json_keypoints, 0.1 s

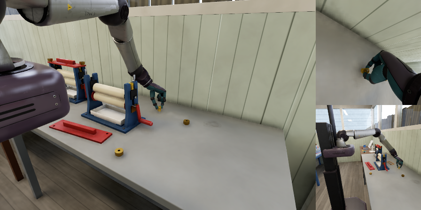R 709 51 27, -19 -28 -94, 83 -55 0, 5, tips 15 32 124, 16 60 126, 7 44 67, -10 40 59, -21 39 54. Base. Camera -14 -364 397, 79 47 -40, 52 -86 2
{"arm": {"points": [731.4, 85.4, 139.7, 698.3, 58.2, 26.9, 718.9, 44.6, 26.9], "thumb": [15.4, 31.9, 124.3], "index": [16.2, 59.5, 125.7], "middle": [6.6, 43.8, 67.2], "ring": [-9.6, 40.3, 59.0], "little": [-21.1, 39.4, 53.6]}, "base": [0.0, 0.0, 0.000]}

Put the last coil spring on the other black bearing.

{"arm": {"points": [731.3, 85.5, 142.6, 700.1, 57.1, 29.8, 716.8, 46.0, 29.8], "thumb": [16.2, 43.0, 121.3], "index": [17.9, 47.6, 121.7], "middle": [6.6, 43.8, 65.2], "ring": [-9.7, 40.9, 57.8], "little": [-21.0, 40.2, 51.8]}, "base": [-0.1, 0.0, 0.000]}
